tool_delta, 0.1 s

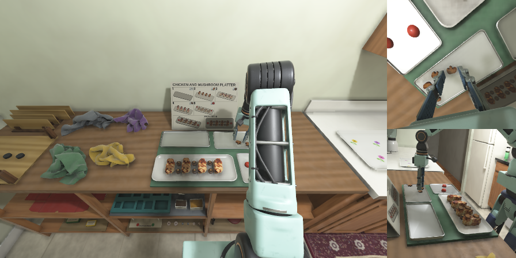R 265 627 600, 0 100 0, -93 0 38, 41. Base. Camera 1569, 0 68 73, 100 0 0

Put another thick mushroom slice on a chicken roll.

R501501501500499500500 B500500500
